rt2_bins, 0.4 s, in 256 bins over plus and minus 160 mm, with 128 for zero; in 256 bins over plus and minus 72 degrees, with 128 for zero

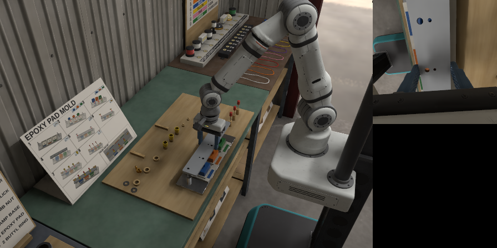R 410 196 106, -1 0 -100, 100 -6 -1, 56. Base. Camera 96 1122 986, 31 -71 -63, -92 -40 0

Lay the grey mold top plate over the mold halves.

0 128 128 125 128 128 129 152 128 128 128
